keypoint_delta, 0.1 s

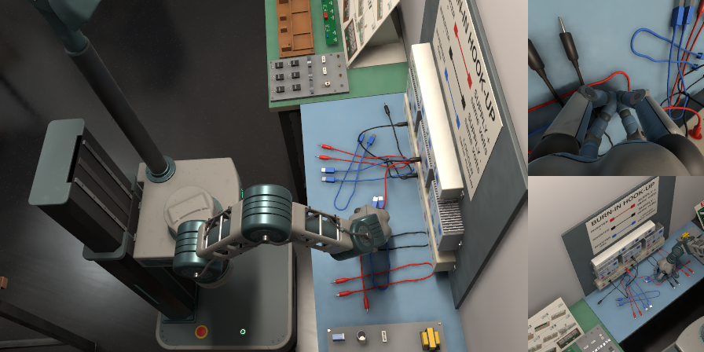R 78 1359 580, 10 88 46, 82 -33 47, 0, tips 0 -9 155, 9 0 159, 0 8 160, -10 0 155. Base. Camera 1377, -14 87 48, 99 16 0

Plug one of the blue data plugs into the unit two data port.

R500503501499499501499499501t500526481i453500457m500453455r538500467 B500500500
